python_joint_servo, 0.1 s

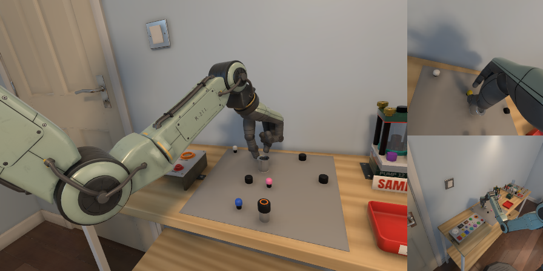R joints -1 24 90 -4 -78 6, 732 19 44, 0 0 -100, 100 -9 0, 12, tips 19 34 149, 20 78 150, 8 52 90, -13 48 80. Torso joints 588. Camera 244 -344 333, 57 74 -35, 76 -64 -12
arm.servo_j([-0.022, 0.424, 1.577, -0.070, -1.358, 0.104])
arm.gripper.move(0.012)
arm.move_thumb(0.019, 0.034, 0.149)
arm.move_index(0.020, 0.078, 0.150)
arm.move_middle(0.008, 0.052, 0.090)
arm.move_ring(-0.013, 0.048, 0.080)
torso.move(0.588)

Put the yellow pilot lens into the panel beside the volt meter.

arm.servo_j([-0.022, 0.416, 1.557, -0.071, -1.330, 0.107])
arm.gripper.move(0.013)
arm.move_thumb(0.019, 0.033, 0.149)
arm.move_index(0.020, 0.079, 0.151)
arm.move_middle(0.008, 0.052, 0.089)
